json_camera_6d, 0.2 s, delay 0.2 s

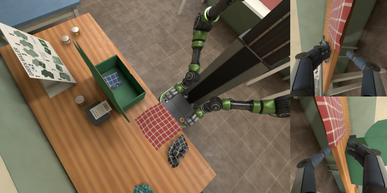R 156 18 982, -80 59 -2, -18 -26 -95, 41, tips 0 -29 145, 12 29 146, -12 29 146. L 289 189 962, -78 63 1, 3 2 100, 41, tips 0 28 145, 12 -30 146, -12 -29 146. Base. Camera 934, 12 -32 -94
{"right": {"position": [0.156, 0.018, 0.982], "rotation": [0.567, 0.760, -0.317, -0.176, -0.264, -0.948], "gripper": 0.041, "thumb": [0.000, -0.029, 0.145], "index": [0.012, 0.029, 0.146], "middle": [-0.012, 0.029, 0.146]}, "left": {"position": [0.289, 0.189, 0.962], "rotation": [-0.630, -0.776, 0.031, 0.028, 0.018, 0.999], "gripper": 0.041, "thumb": [0.000, 0.028, 0.145], "index": [0.012, -0.030, 0.146], "middle": [-0.012, -0.029, 0.146]}, "base": [0.000, 0.000, 0.000]}

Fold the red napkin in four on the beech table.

{"right": {"position": [0.159, 0.031, 1.006], "rotation": [0.598, 0.777, -0.196, -0.052, -0.206, -0.977], "gripper": 0.033, "thumb": [0.000, -0.022, 0.144], "index": [0.012, 0.022, 0.145], "middle": [-0.012, 0.023, 0.145]}, "left": {"position": [0.284, 0.195, 0.969], "rotation": [-0.601, -0.780, 0.175, 0.049, 0.183, 0.982], "gripper": 0.017, "thumb": [0.000, 0.017, 0.143], "index": [0.012, -0.021, 0.145], "middle": [-0.012, -0.021, 0.145]}, "base": [0.000, 0.000, 0.000]}
